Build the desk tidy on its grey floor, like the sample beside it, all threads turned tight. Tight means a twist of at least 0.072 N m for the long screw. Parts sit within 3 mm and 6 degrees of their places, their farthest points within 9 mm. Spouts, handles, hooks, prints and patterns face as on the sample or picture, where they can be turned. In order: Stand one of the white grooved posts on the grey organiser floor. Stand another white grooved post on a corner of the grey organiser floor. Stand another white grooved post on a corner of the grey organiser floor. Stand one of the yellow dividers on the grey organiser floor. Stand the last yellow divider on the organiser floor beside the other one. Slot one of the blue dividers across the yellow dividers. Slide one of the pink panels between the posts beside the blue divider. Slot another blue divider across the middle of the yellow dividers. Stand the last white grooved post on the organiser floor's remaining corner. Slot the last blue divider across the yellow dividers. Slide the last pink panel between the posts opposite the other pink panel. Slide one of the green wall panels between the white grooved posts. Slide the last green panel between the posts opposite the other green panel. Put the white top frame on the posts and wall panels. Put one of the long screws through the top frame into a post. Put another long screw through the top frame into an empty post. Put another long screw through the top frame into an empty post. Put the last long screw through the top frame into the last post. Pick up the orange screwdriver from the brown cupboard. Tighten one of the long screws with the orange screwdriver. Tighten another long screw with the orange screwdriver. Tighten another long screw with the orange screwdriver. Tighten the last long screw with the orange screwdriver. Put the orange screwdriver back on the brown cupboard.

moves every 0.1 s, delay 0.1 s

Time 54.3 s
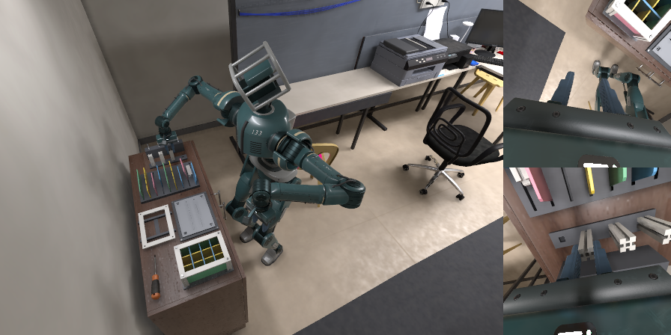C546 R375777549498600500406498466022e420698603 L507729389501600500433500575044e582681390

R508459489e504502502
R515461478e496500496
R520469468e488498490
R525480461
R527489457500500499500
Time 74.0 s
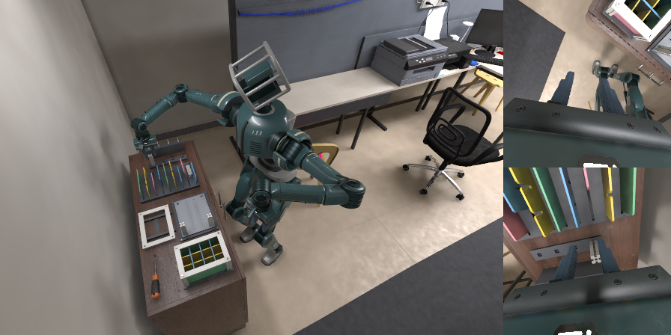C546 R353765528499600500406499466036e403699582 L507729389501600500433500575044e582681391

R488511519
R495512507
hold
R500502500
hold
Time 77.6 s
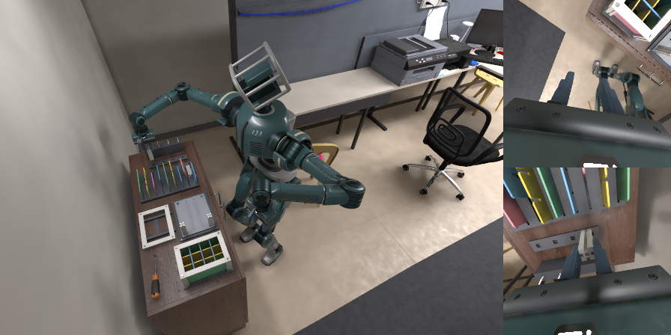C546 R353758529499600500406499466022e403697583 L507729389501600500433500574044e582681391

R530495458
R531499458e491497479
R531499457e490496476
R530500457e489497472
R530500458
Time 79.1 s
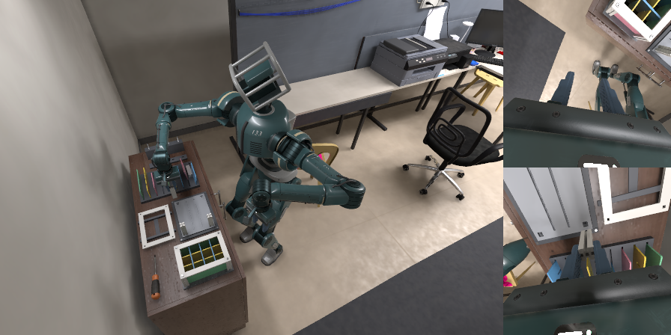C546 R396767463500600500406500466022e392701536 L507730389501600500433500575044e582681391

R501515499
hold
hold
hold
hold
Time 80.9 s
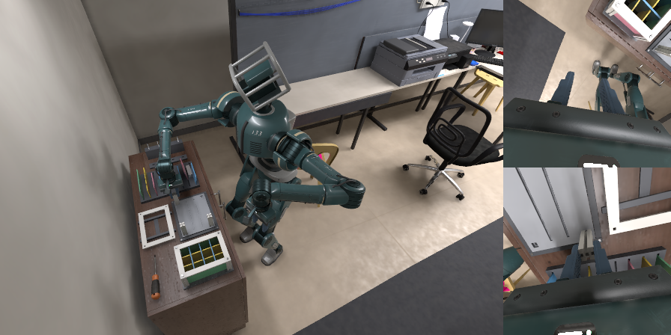C546 R397777462499600500406499466022e393706534 L507729389501600500433500574044e582681391

R500503500
hold
hold
R500500500
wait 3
R500500500500500500510
hold
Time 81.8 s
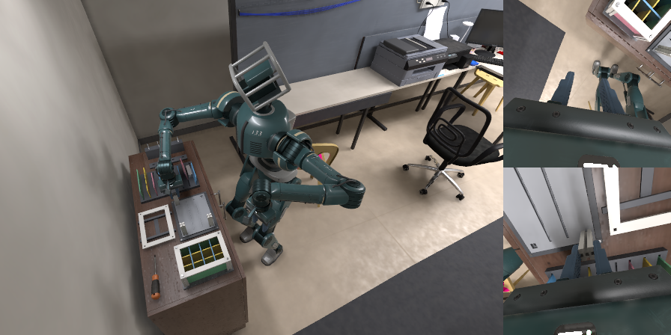C546 R397778462499600500406499466022e393706534 L507729389501600500433500574044e582681391

hold
hold
R500498500
R500493500
R500486501
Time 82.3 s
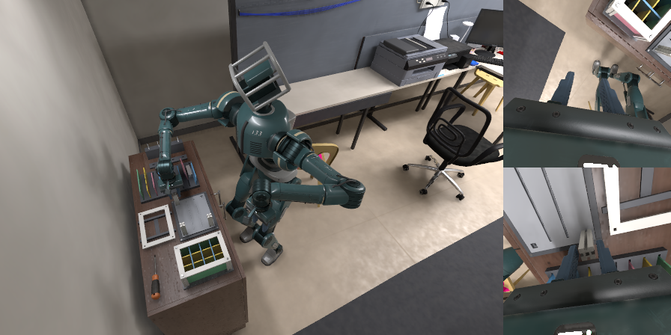C546 R397778462499600500406499466032e393706534 L507729389501600500433500575044e582681391

R499479503
R497477510500500501486
R492483523
R488491536
R485496544500500499500
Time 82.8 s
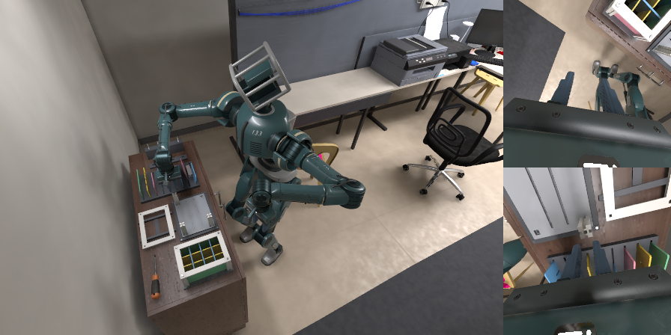C546 R395768469499600500406498466018e392702540 L507730389501600500433500575044e582681391

R484499547
R484501549e507495546
R485501548
R485500547
R485502546
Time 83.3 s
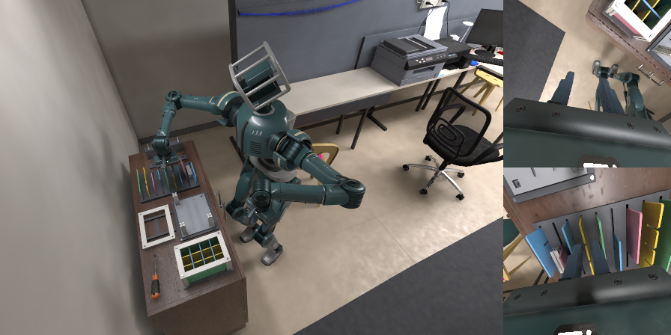C546 R387767495499600499406499466018e395700565 L507729389501600500433500574044e582681391

R486506542
R489509534
R493512519
R497511507
R499506502
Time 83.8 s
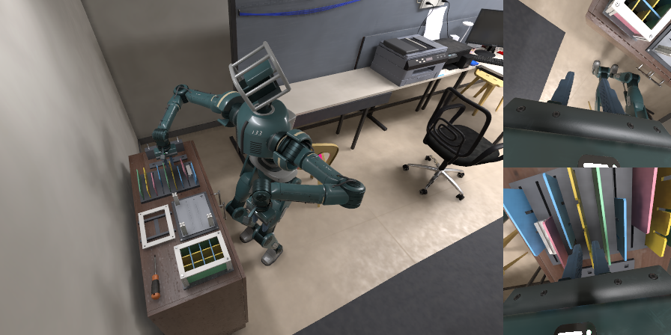C546 R382771513499600500406499465018e403700582 L507729389501600500433500574044e582681391

R500502500
hold
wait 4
R500500499
hold
hold
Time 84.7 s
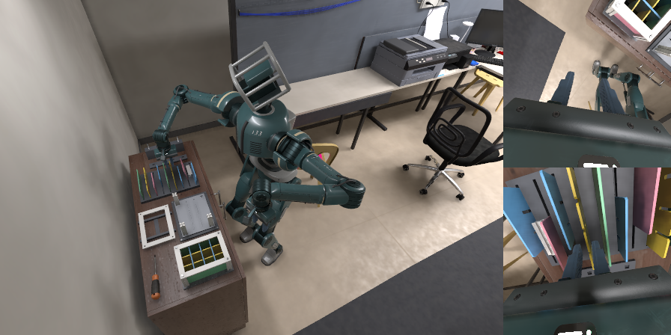C546 R382772513499600500406499466018e402700582 L507729389501600500433500575044e582681391

hold
R500504501
R500509501
R500515501
R500519500
R500517500
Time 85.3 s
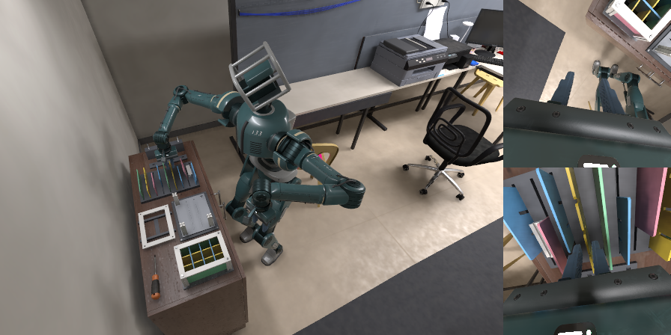C546 R382776513499600500406499466018e402701581 L507729389501600500433500575044e582681391

R500511500
R500505500
R500502500
hold
R500500500500500500482
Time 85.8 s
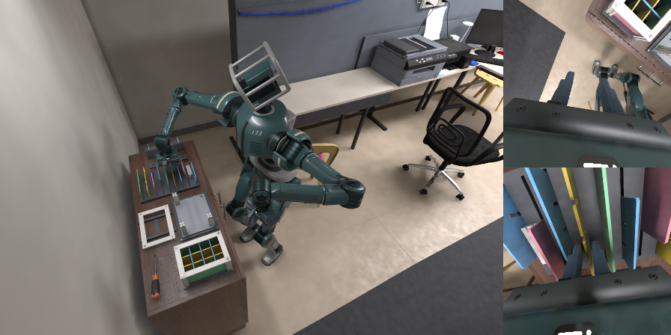C546 R382781513499600500406499466018e402703580 L507729389501600500433500575044e582681391

hold
hold
hold
R500499500
R500493500
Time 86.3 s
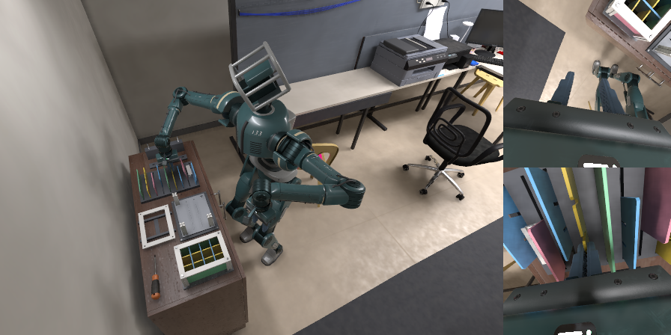C546 R382781513499600500406499466003e402703580 L507729389501600500433500574044e582681391

R500485500
R500471500
R500459500
R501455499
R503457497e500489502
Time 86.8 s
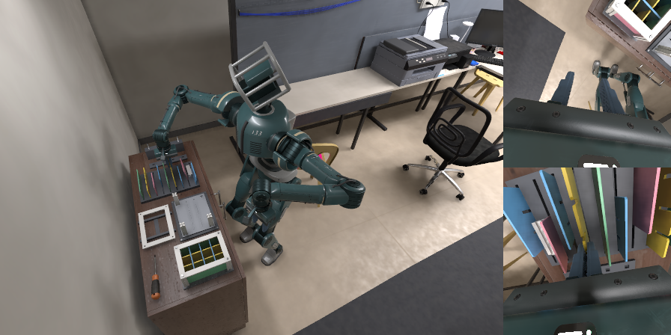C546 R382770513499600500406499466003e403700583 L507729389501600500433500574044e582681391

R510465486e494491492
R519476474e491494481
R526488465e486497471
R530495460e484497464
R531499458e485498460
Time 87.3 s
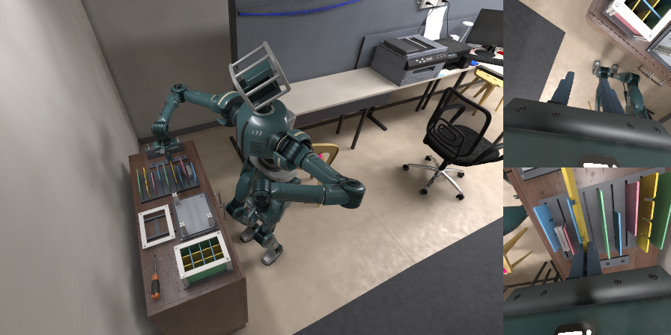C546 R389754502499600500406499466003e399696576 L507729389501600500433500574044e582681391

R531500458e487499458
R531500459e490497454
R531499458
R531500459
R531500459
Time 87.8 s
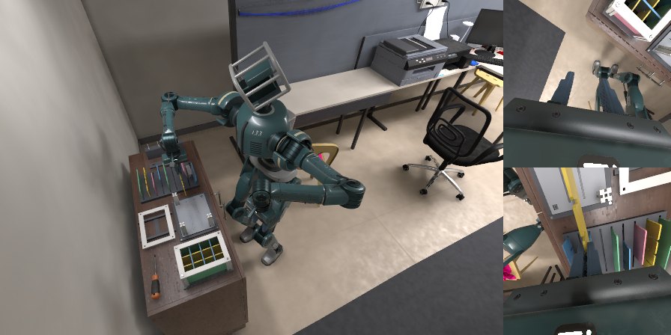C546 R406753479499600500406499466003e393695552 L507729389501600500433500574044e582681391

R530500459
R530501459499500500500
R527506464
R521512472e508503467
R512523484
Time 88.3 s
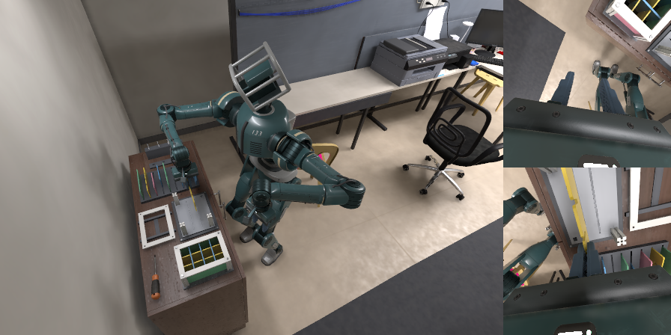C546 R421754457500600499406499466003e394697526 L507729389501600500433500575044e582681391

R504532494
R500540499
R499541500
R500533501
R500521501
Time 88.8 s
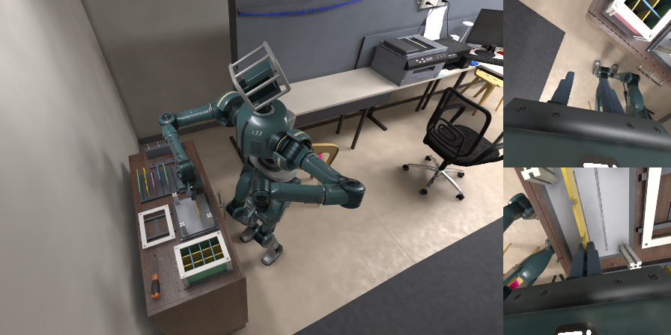C546 R424772452500600499406499466003e396705520 L507729389501600500433500575044e582681391

R500509500
hold
hold
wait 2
R500500500
R499502500
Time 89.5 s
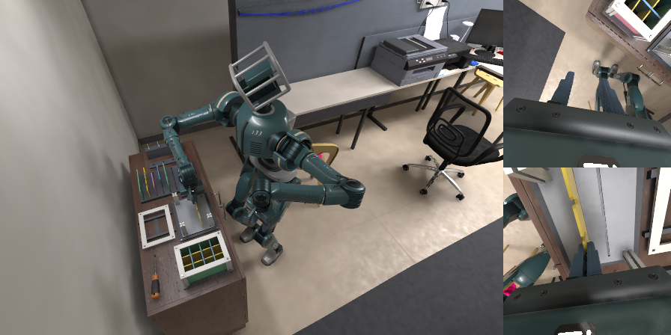C546 R424778453499600499406499466003e396708520 L507729389501600500433500574044e582681391

R499503500501500499500
R500504500
R500505500
R500505500
R500504500
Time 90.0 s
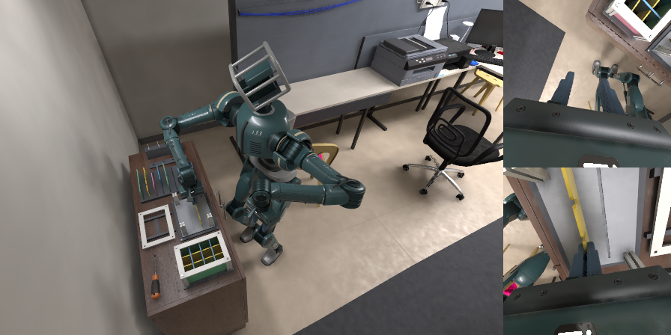C546 R424780453500600500406500466003e397709520 L507729389501600500433500574044e582681391

hold
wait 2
R500501500500500500510
R500500500500500500506
hold
hold
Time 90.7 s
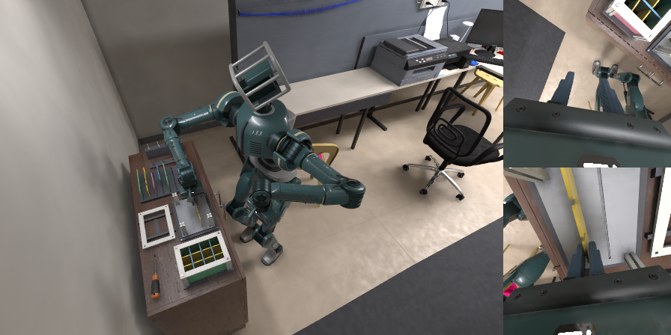C546 R424780453500600500406500466008e397709520 L507729389501600500433500575044e582681391

hold
R500500500
hold
hold
R500500500500500500506
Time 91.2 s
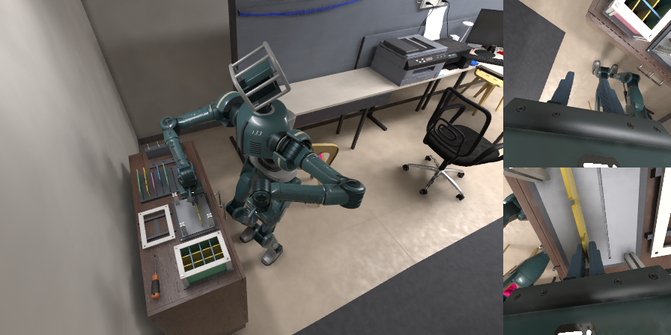C546 R424780453500600500406500466008e397709520 L507729389501600500433500575044e582681391

hold
hold
hold
hold
hold
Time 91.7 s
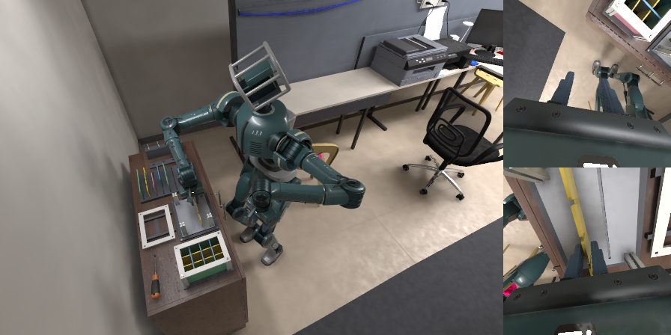C546 R424780453500600500406500466014e397709520 L507729389501600500433500575044e582681391

hold
hold
R500493500
R500485500e498489501
R499477501
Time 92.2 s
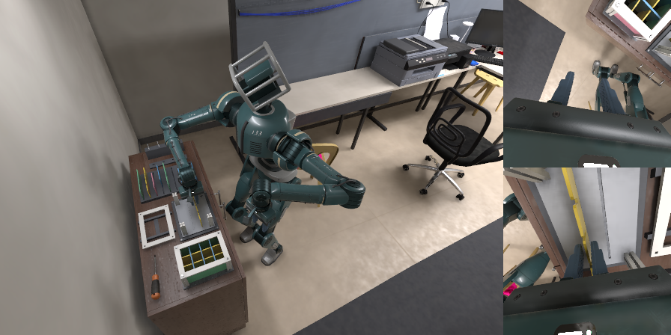C546 R424779453500600500406500466014e397709520 L507729389501600500433500575044e582681391

R495473503500500500504
R483477510
R470485517
R461494523
R457498525
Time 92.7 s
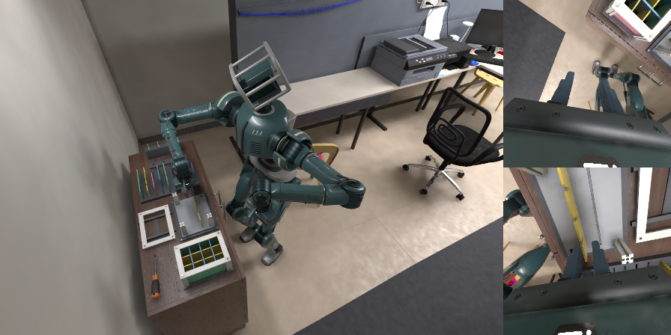C546 R417768457500600500406500466018e394702527 L507730389501600500433500575044e582681391

R455500526e495494536
R454500526
R454500526
R454500526
R454501527
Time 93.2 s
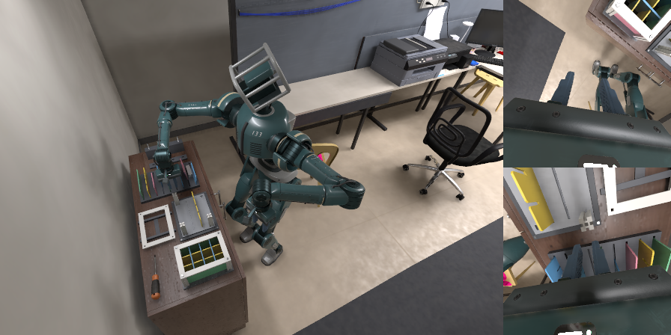C546 R393767471500600500406500466018e392701545 L507729389501600500433500575044e582682391

R455500527500500501500e502498522
R455500526e502496518
R454500526
R455501526
R455501526
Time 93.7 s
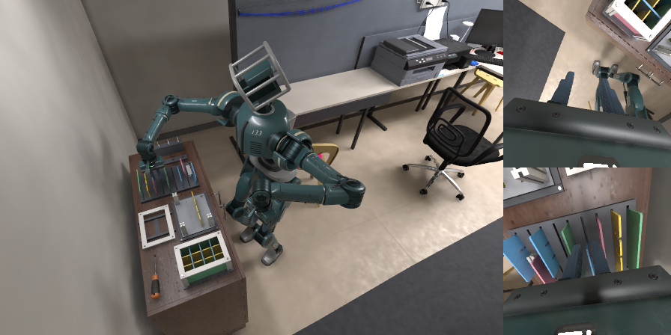C546 R369767487500600500406500466018e393700556 L507730389501600500433500574044e582681391

R458504524
R463507521
R476511513
R490512506
R498508502
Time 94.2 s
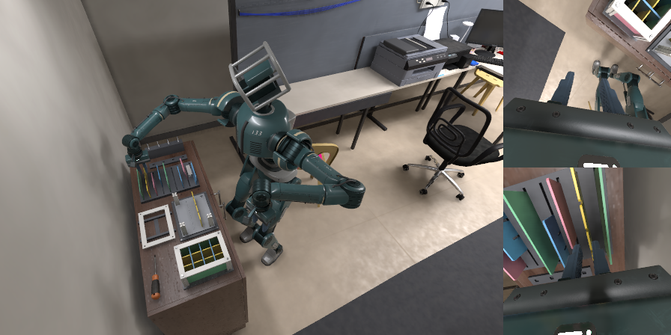C546 R350769499500600500406500466018e394702558 L507729389501600500433500574044e582681391

hold
hold
R500504499
R499509499
R500515499e500502497
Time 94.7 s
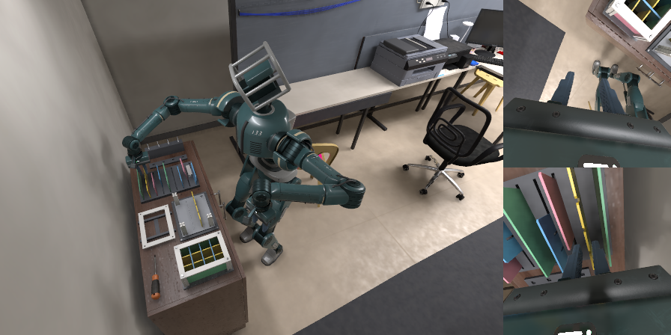C546 R349773500499600500406499466018e394703558 L507729389501600500433500575044e582681391

R500519500
R500517500
R500512500
R500505500
hold
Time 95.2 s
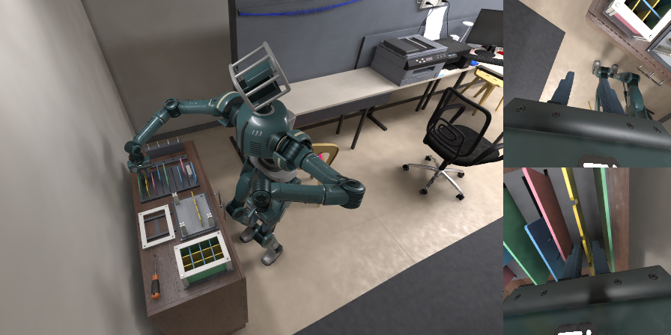C546 R349781500499600500406499466018e393705556 L507729389501600500433500575044e582681391

hold
R500500500499500500482
hold
hold
hold
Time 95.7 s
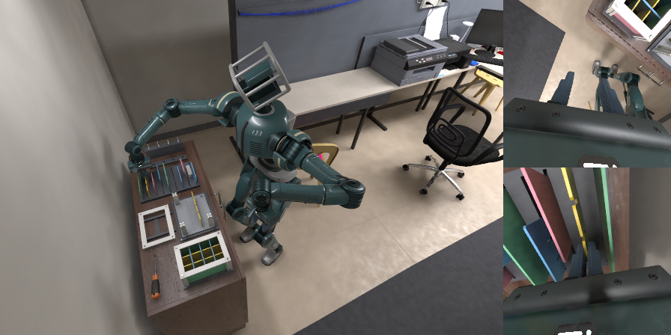C546 R349781500499600500406499466005e394706556 L507729389501600500433500575044e582681391

hold
hold
R500496500
R500489500
R500475500
R500460500
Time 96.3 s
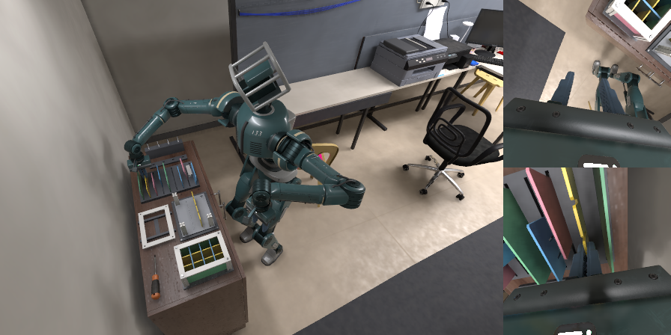C546 R349778500499600500406499466003e394705557 L507729389501600500433500575044e582681391

R501452499
R503454498e499481503
R512463491
R526474480
R538486472
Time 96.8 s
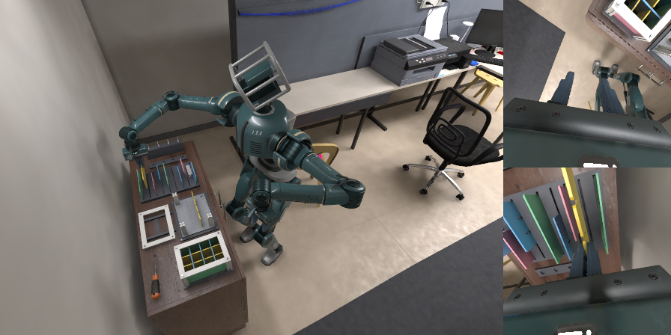C546 R352756497499600499406499466003e394697559 L507729389501600500433500575044e582681390

R543493469
R544498469
R545501468e497499479
R545501467e498496477
R545500467
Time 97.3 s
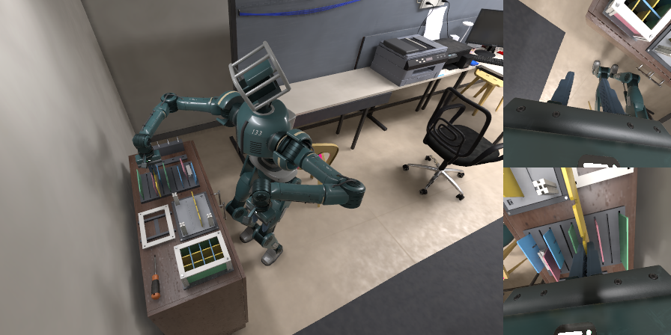C546 R373753481499600499406499466003e393696553 L507729389501600500433500575044e582681391

R545500468
R545499468
R544500468
R545500468
R543502469e506498462
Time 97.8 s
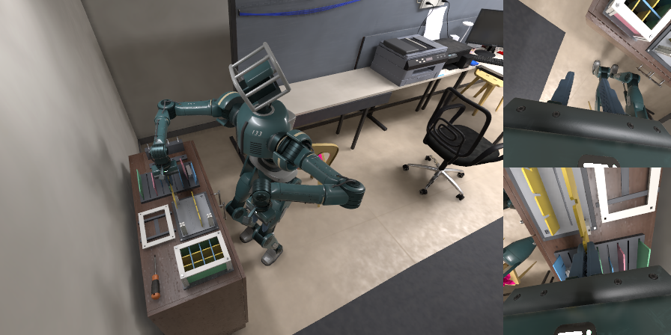C546 R399753460500600499406499466003e392695537 L507729389501600500433500575044e582682391

R540506472e508500462
R530514479500500499500e507505472
R516525489
R504534496500500500500
R501543499
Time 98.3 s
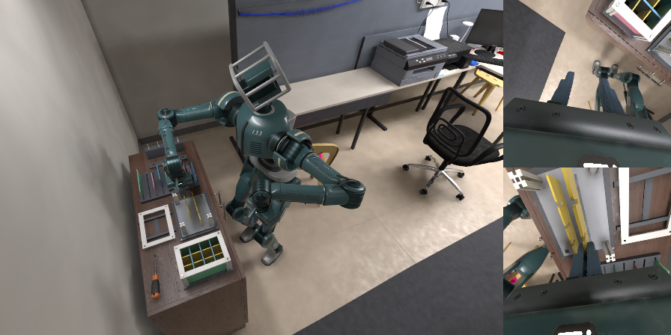C546 R414760449500600499406500466003e395697521 L508730389501600500433500575044e582681391

R500542500
R500530500
R500516501
R500506500
hold
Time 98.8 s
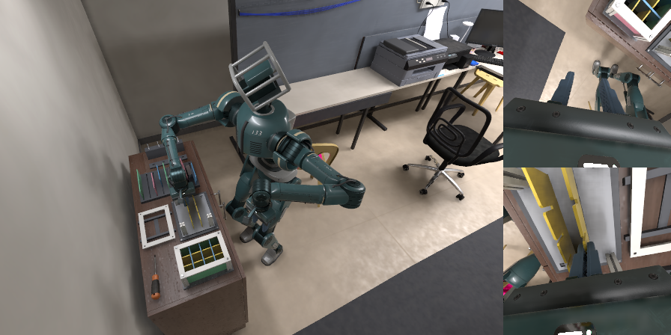C546 R414778449500600500406500466003e396707519 L507729389501600500433500574044e582681391

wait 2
R500500500
R500502500499500499500
R500504500
R500504500
R500504500
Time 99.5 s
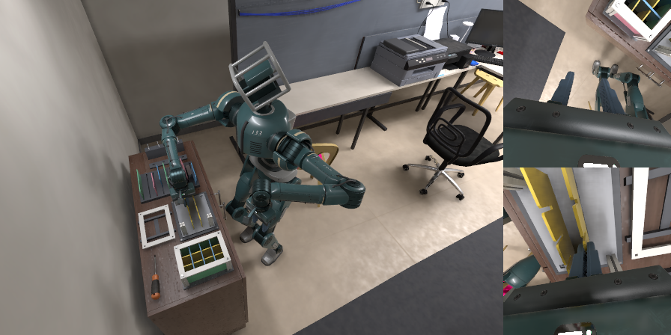C546 R414779449501600499406500466003e396707520 L507729389501600500433500575044e582681391

R500504500
R500504500
hold
hold
R500500501
R500500501500500500510
